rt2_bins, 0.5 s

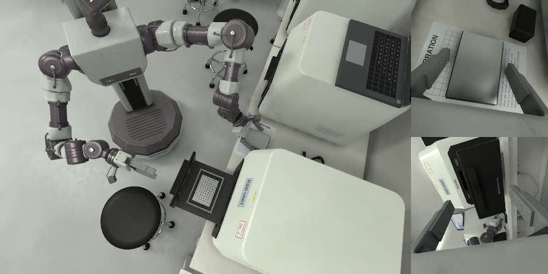R 598 -9 897, 70 70 -14, -9 -10 -99, 104. L 590 477 769, 56 49 -67, 66 -75 0, 104. Camera 820 73 1751, -31 18 -93, 39 92 4

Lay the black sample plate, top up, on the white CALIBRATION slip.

0 128 128 128 128 128 128 1 125 125 151 128 128 128 0
